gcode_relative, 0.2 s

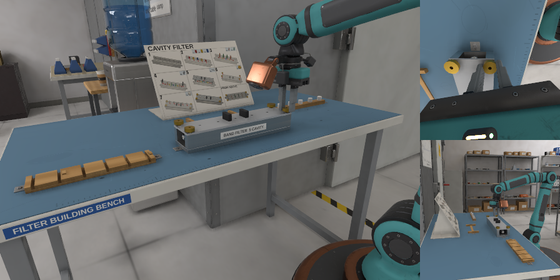R 390 197 74, 0 0 -100, -84 -55 0, 25. Camera -412 554 295, 93 -13 -36, -15 -99 -4

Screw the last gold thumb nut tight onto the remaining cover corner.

G91 G1 X-0.1 Y0.0 Z0.0 A0.1 B-0.1 C-22.5 S0.0
